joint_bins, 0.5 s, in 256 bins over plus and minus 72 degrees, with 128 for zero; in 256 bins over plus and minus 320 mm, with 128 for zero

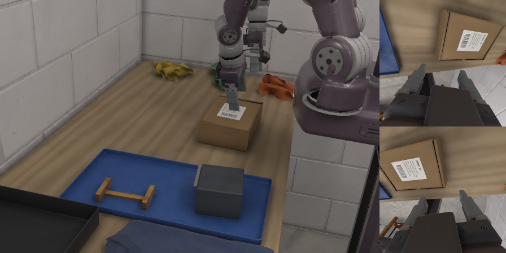R joints 33 19 26 112 10 36 -42, 304 -322 991, -13 21 -97, -1 -98 -21, 76. L joints -27 25 17 120 53 27 -26, 309 -29 991, -15 -33 -93, -2 -94 34, 76. Torso joints 784. Base. Camera 115 1182 1476, 24 -87 -44, -95 -29 6

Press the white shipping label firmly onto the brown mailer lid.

done
